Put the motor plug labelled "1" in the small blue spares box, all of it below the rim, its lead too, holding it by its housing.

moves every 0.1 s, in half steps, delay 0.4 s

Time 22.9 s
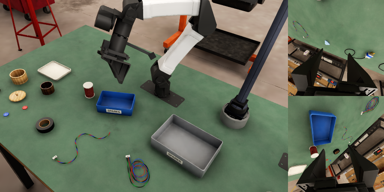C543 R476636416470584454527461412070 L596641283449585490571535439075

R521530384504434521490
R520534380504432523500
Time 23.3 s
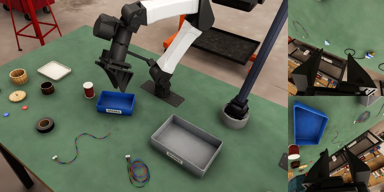C543 R479639400478581445561467427050 L596641283449585490571535439075

R522548400502428523500
R518552410499428524500
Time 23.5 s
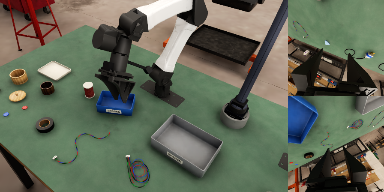C543 R480641388485580441578474444040 L596641283449585490571535439075

R516556420499426526500
R514552442500436522500
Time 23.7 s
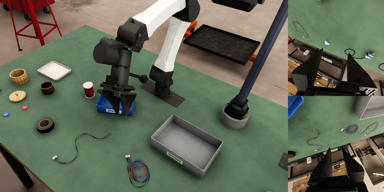C543 R483646377493580440591481464033 L596641283449585490571535439075

R512540468499456514500
R507524485499476506500
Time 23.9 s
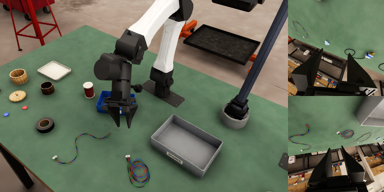C543 R485651369502580440598488487033 L596641283449585490571535439075

R505516493500488502500
hold
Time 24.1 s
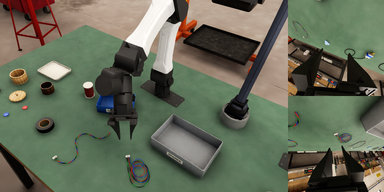C543 R486657363509581442599496510033 L596641283449585490571535439075

R506508499500496500500
hold
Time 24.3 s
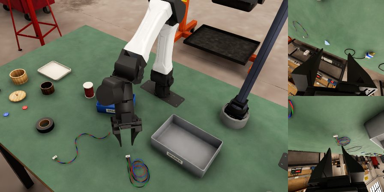C543 R486659362511581442598500518033 L596641283449585490571535439075

hold
R506508499
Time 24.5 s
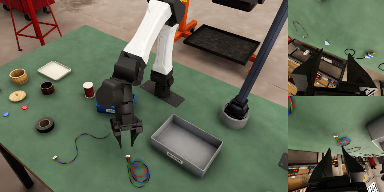C543 R486659362512581442598500520033 L596641283449585490571535439075

R509520498503500496500
R509532496503502494500
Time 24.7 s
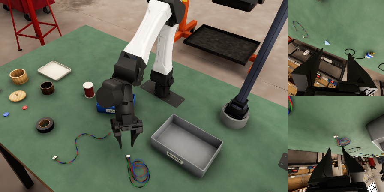C543 R486660361512581442598500520033 L596641283449585490571535439075

R509544494505502495500
R507546495505502495500
R507544495505502497500
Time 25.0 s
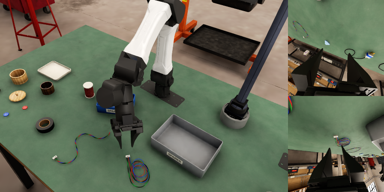C543 R487660361512581442598500520033 L596641283449585490571535439075

R507540497503502496500
R506532499
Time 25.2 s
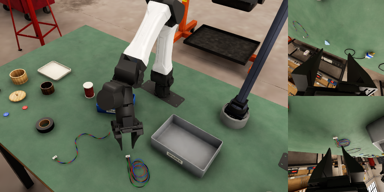C543 R487663361512581443598498519033 L596641283449585490571535439075

R504524501502500498500
R504518501
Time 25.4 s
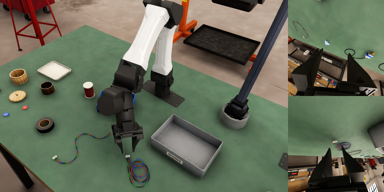C543 R487667360513582444598497518033 L596641283449585490571535439075

hold
hold
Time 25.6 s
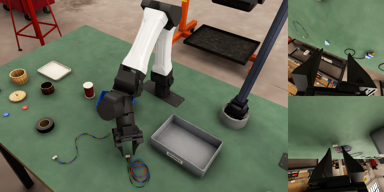C543 R488670360513582444598496518033 L596641283449585490571535439075

R504520501502500498493
R504522501502500498477
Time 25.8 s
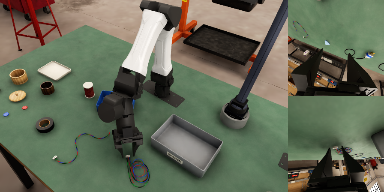C543 R488670360513582444598496518033 L596641283449585490571535439075

hold
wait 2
R504520503502500500496
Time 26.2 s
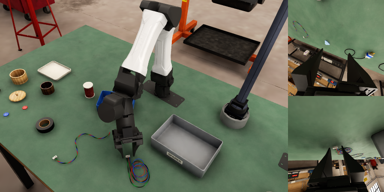C543 R488670360513582444598496518021 L596641283449585490571535439075

R502506500
R502484500500500502500
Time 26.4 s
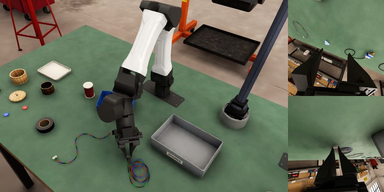C543 R488670359513582444598496517013 L596641283449585490571535439075

R502446502500508502500
R498406502497518504500
R494382499493530505500
R495382505493538505500
R497390518493540503500
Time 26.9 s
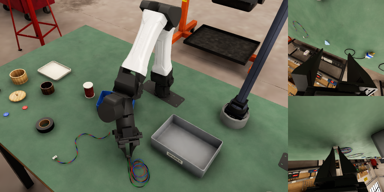C543 R488670360513582445598495517013 L596641283449585490571535439075

R497394526493540503500
R498394532493540503500
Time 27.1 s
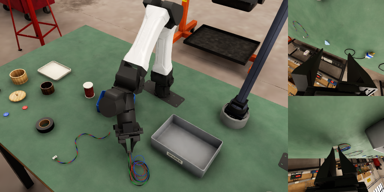C543 R488660361508582444600496509013 L596641283449585490571535439075

R499394538491542502500
R495398544489540504500
